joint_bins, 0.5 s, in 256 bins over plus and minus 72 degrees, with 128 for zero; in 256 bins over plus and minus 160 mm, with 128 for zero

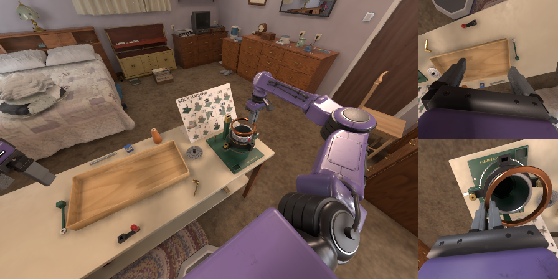R joints 122 75 54 77 -47 -107 34, 497 -553 1004, -1 -1 -100, 1 100 -1, 10. L joints 159 25 19 93 -5 -89 18, 509 267 1150, 0 0 -100, 45 89 0, 94. Torso joints 768. Base. Head -32 47. Camera 119 -43 1484, 58 -36 -73, -53 -85 0

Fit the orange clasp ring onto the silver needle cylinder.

128 128 128 127 128 129 127 0 128 128 128 128 128 128 128 255 128 128 128 128 128 128
